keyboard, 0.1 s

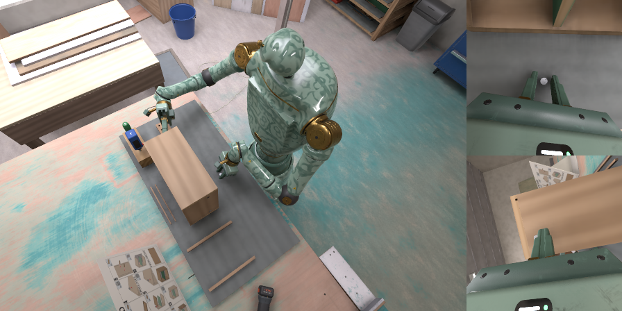R -260 952 580, 15 1 -99, 0 100 1, 0. L -20 1149 475, -40 90 -16, -35 1 94, 27. Base. Camera 1183, 3 89 45, 100 -4 0

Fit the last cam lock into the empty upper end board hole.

-
